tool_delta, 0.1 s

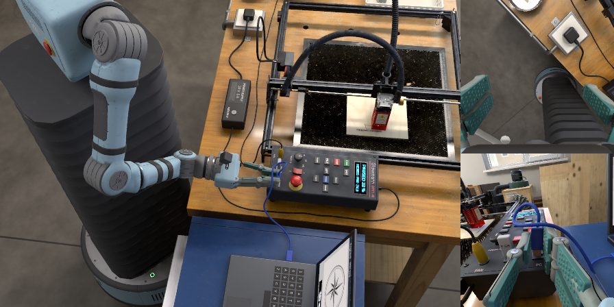R 51 1226 771, 98 11 -13, -15 13 -98, 16. L -112 1057 1498, 0 100 0, 60 0 -80, 120. Camera 2184, -4 82 57, 100 5 0

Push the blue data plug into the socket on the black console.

R498503502500500500493 L500500500
